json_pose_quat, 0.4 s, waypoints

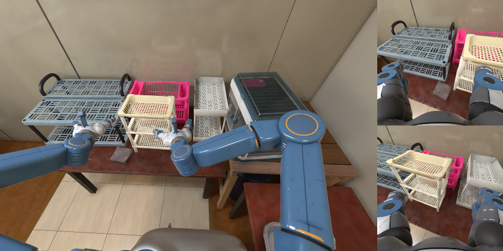R 507 86 403, 88 28 -37, 30 -95 0, 115, tips 0 -72 115, 16 70 117, -15 70 117. L 521 425 403, 88 29 -38, 31 -95 0, 115, tips 0 72 116, 15 -70 117, -15 -70 117. Camera 60 4 917, 67 3 -74, 5 -100 0
{"right": {"position": [0.507, 0.086, 0.403], "rotation": [0.086, -0.819, -0.128, -0.553], "gripper": 0.115, "thumb": [0.000, -0.072, 0.115], "index": [0.016, 0.070, 0.117], "middle": [-0.015, 0.070, 0.117]}, "left": {"position": [0.521, 0.425, 0.403], "rotation": [0.089, -0.819, -0.132, -0.551], "gripper": 0.115, "thumb": [0.000, 0.072, 0.116], "index": [0.015, -0.070, 0.117], "middle": [-0.015, -0.070, 0.117]}}

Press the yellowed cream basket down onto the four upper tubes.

{"done": true}
